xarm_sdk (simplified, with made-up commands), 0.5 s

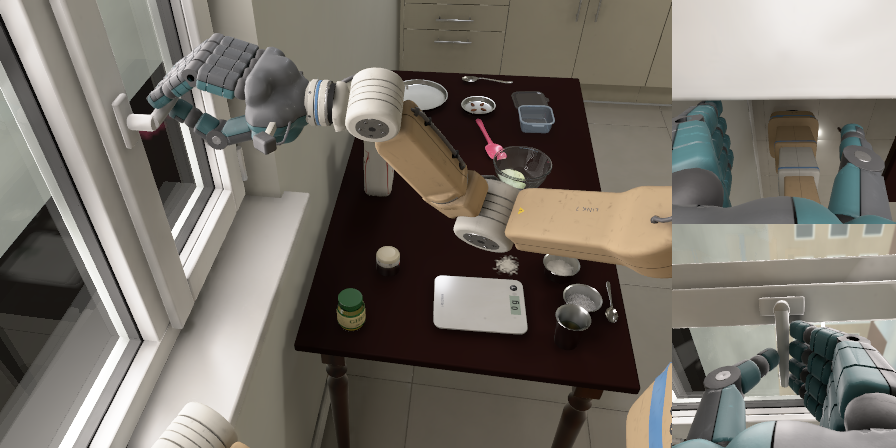R 757 -311 1519, 100 2 0, 0 -5 100, 11, tips 0 -19 180, 43 18 184, 14 18 184, -14 18 184, -43 18 184. L 633 84 1064, 0 0 -100, 0 -100 0, 156, tips 0 97 180, 43 -93 183, 14 -93 183, -14 -93 183, -43 -93 183. Camera 390 362 1937, 18 -72 -67, -98 -19 -5
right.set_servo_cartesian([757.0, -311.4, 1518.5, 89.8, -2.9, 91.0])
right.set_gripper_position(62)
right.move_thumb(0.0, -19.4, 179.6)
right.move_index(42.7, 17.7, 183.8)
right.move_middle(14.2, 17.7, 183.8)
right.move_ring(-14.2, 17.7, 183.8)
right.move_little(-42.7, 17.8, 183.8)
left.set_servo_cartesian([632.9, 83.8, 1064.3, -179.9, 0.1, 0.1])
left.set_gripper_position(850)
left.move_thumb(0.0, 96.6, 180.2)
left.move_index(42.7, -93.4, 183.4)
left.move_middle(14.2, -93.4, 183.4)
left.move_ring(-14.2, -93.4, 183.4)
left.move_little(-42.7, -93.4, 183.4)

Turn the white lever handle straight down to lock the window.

right.set_servo_cartesian([758.5, -303.6, 1486.1, 90.5, -28.8, 90.7])
right.set_gripper_position(0)
right.move_thumb(0.0, -0.9, 171.8)
right.move_index(42.7, 8.5, 180.3)
right.move_middle(14.2, 8.5, 180.3)
right.move_ring(-14.2, 7.9, 180.5)
right.move_little(-42.7, 7.9, 180.5)
left.set_servo_cartesian([633.1, 83.1, 1064.3, -179.9, 0.2, 0.0])
